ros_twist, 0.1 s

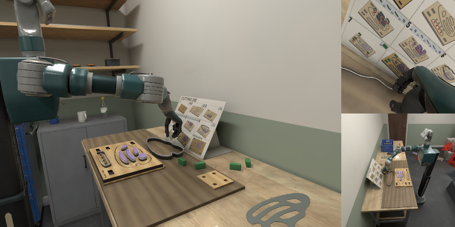R 613 29 90, -27 0 -96, 96 -5 -27, 20, tips 15 29 125, 24 65 126, 7 64 126, -10 40 66, -21 39 60. Base. Camera 104 -919 416, 47 86 -19, 87 -48 -5

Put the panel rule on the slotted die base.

twist: {linear: {x: 0.017, y: 0.042, z: -0.111}, angular: {x: 0.04, y: 0.15, z: 0.10}}
gripper: {position: 0.020}
thumb: {thumb_x: 0.000, thumb_y: 0.000, thumb_z: 0.000}
index: {index_x: 0.000, index_y: 0.000, index_z: 0.000}
middle: {middle_x: 0.000, middle_y: 0.000, middle_z: 0.000}
ring: {ring_x: 0.000, ring_y: 0.000, ring_z: 0.000}
little: {little_x: 0.000, little_y: 0.000, little_z: 0.000}
cmd_vel: {linear: {x: 0.000, y: 0.000}, angular: {z: 0.00}}
